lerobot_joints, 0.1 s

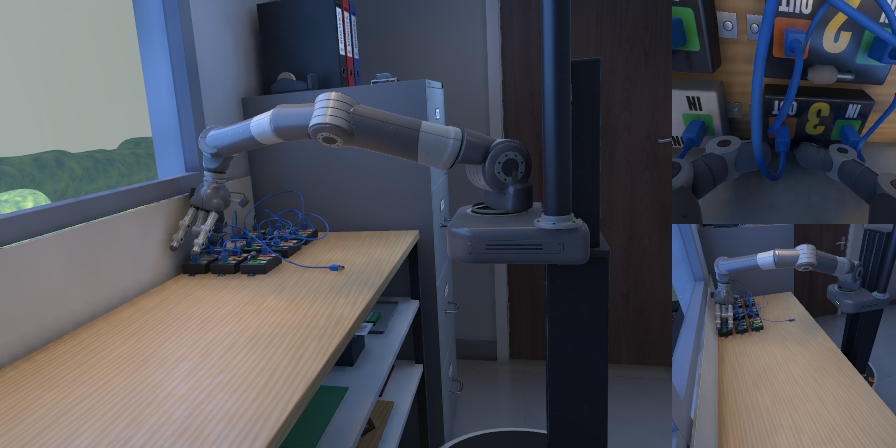R joints -28 67 -64 59 -89 -85 86, 830 38 57, 22 8 -97, -7 100 7, 21, tips 0 -23 158, 30 125 157, 0 21 160, -30 125 157. Torso joints 706. Base. Camera -11 1330 378, 33 -92 -19, -94 -32 -9
{"j1.pos": -28.1, "j2.pos": 67.1, "j3.pos": -63.6, "j4.pos": 59.5, "j5.pos": -89.0, "j6.pos": -84.9, "j7.pos": 85.5, "grip.pos": 14, "thumb_x.pos": 0.0, "thumb_y.pos": -23.5, "thumb_z.pos": 157.8, "index_x.pos": 30.3, "index_y.pos": 124.6, "index_z.pos": 157.0, "middle_x.pos": 0.0, "middle_y.pos": 20.7, "middle_z.pos": 160.2, "ring_x.pos": -30.3, "ring_y.pos": 124.5, "ring_z.pos": 156.9, "t1.pos": 705.9, "forward.pos": 0.0, "left.pos": 0.0, "turn_left.pos": 0.0}

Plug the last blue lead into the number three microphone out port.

{"j1.pos": -28.1, "j2.pos": 67.0, "j3.pos": -63.6, "j4.pos": 59.3, "j5.pos": -89.0, "j6.pos": -85.0, "j7.pos": 85.7, "grip.pos": 8, "thumb_x.pos": 0.0, "thumb_y.pos": -19.6, "thumb_z.pos": 157.8, "index_x.pos": 30.3, "index_y.pos": 124.4, "index_z.pos": 157.8, "middle_x.pos": 0.0, "middle_y.pos": 16.3, "middle_z.pos": 160.2, "ring_x.pos": -30.3, "ring_y.pos": 124.7, "ring_z.pos": 156.8, "t1.pos": 705.9, "forward.pos": 0.0, "left.pos": 0.0, "turn_left.pos": 0.0}
